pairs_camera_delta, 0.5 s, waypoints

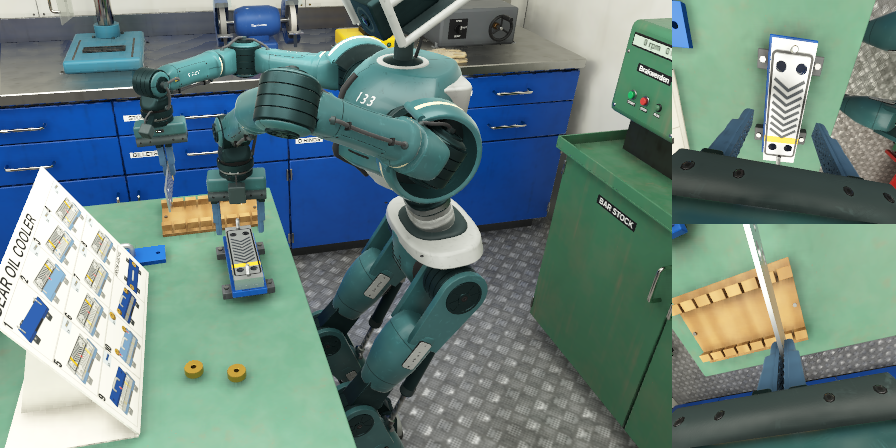R -389 -127 1414, 4 85 52, -98 13 -14, 3. L -194 5 1226, -2 85 52, 99 -6 13, 72. Base. Camera 750, 2 -85 -52

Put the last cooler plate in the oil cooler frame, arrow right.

R: position x=+46 y=-9 z=-37 rotation rx=-0.8 ry=+32.2 rz=-8.4 grip=-3 | L: position x=-14 y=-69 z=-10 rotation rx=-0.7 ry=+20.7 rz=+12.6 | base forward=+0 left=+0 turn_left=+0.0
